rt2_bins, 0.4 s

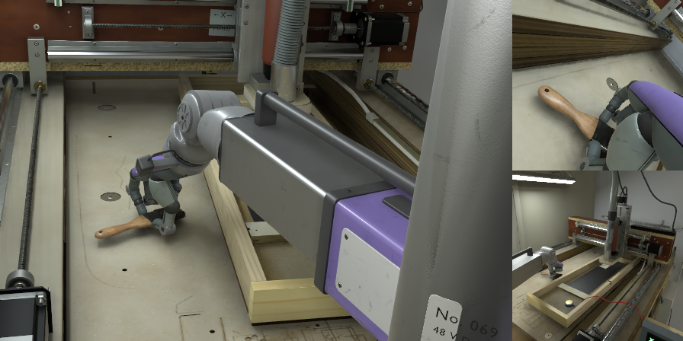R 404 695 7, 0 0 -100, 34 94 0, 9, tips 18 27 104, 18 70 104, 7 32 69, -8 28 65, -17 31 56. Camera -307 127 512, 79 45 -41, 52 -85 7

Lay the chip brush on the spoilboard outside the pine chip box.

0 128 128 122 128 128 128 255 128 127 128 128 128 128 128 128 128 128 128 128 128 128 128
